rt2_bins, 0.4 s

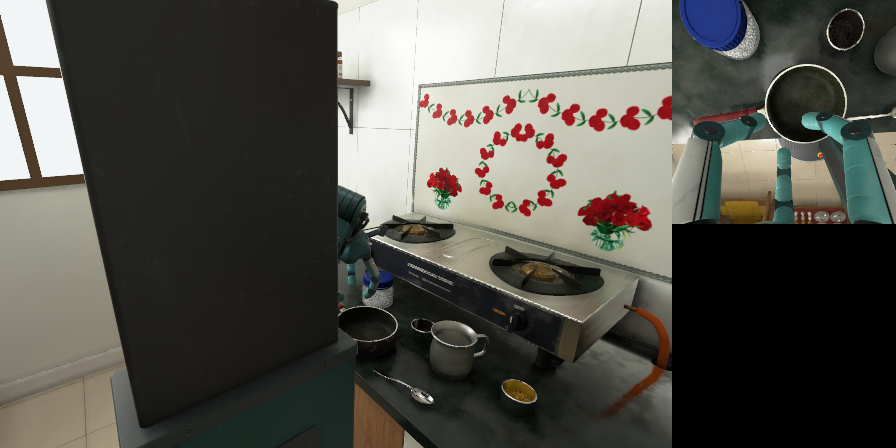R 122 -345 124, 5 -16 -99, -81 57 -13, 50, tips 0 -33 152, 29 17 152, -29 17 153. Base. Camera -434 100 503, 78 -56 -30, -58 -81 0

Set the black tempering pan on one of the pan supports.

0 110 162 111 128 126 128 167 128 128 128 128 128 128 128 128 128 128 128 128
